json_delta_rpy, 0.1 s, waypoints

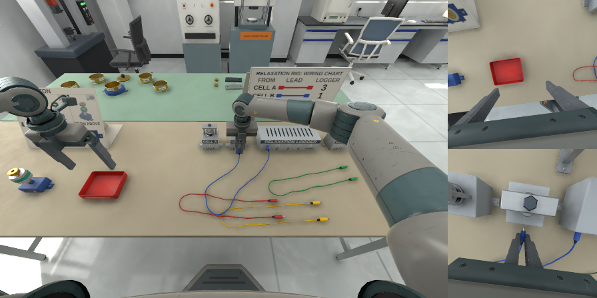R 661 -73 871, -1 0 -100, 0 -100 0, 13. L 464 450 1026, 0 0 -100, 0 -100 0, 128. Base. Head 0 49. Camera 134 2 1489, 66 0 -75, 0 -100 0

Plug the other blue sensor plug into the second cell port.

{"right": {"position": {"x": 3.5, "y": 0.9, "z": -3.9}, "rotation": {"roll": 0.0, "pitch": -0.3, "yaw": 0.0}, "grip": 0.00}, "left": {"position": {"x": -0.2, "y": 0.2, "z": 0.3}, "rotation": {"roll": 0.1, "pitch": -0.1, "yaw": 0.0}}, "base": {"forward": -0.1, "left": -0.3, "turn_left": 0.0}, "head": {"pan": 0.5, "tilt": 0.2}}
